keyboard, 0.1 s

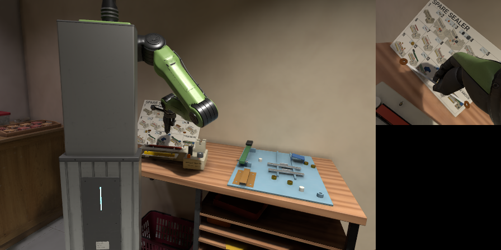R -103 287 1248, -3 99 16, 1 -16 99, 2, tips 15 39 124, 24 57 125, 7 55 125, -10 40 63. Base. Camera 1235, 1 20 98, 100 -4 0

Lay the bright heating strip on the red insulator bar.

> d4 s9 k2 q1 j1 x2
